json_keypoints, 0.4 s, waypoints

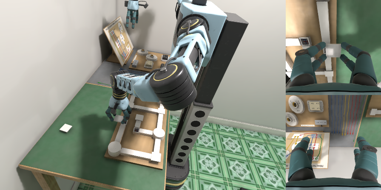R 390 -264 361, 0 0 -100, 0 100 0, 112, tips 19 -66 131, 19 66 131, -19 66 131, -19 -66 131. L 322 301 75, 1 1 -100, 100 -5 1, 35, tips 19 26 130, 19 -26 131, -19 -26 130, -19 26 130. Base. Camera 183 839 658, 5 -79 -62, -98 -15 10
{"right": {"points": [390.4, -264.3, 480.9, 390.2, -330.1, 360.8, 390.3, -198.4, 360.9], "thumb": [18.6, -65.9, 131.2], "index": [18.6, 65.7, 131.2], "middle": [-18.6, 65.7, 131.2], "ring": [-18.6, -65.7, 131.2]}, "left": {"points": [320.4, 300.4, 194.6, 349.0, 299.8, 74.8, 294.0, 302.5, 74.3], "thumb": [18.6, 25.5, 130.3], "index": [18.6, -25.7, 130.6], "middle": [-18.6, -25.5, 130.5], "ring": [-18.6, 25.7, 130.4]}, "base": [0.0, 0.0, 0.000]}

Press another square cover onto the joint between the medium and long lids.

{"right": {"points": [390.3, -264.2, 480.8, 390.2, -329.9, 360.8, 390.3, -198.2, 360.9]}, "left": {"points": [297.9, 277.9, 183.2, 317.5, 277.7, 63.1, 277.5, 278.3, 63.2], "thumb": [18.6, 17.1, 128.6], "index": [18.6, -12.0, 126.9], "middle": [-18.6, -12.7, 126.9], "ring": [-18.6, 12.5, 126.9]}, "base": [-0.1, 0.1, 0.000]}
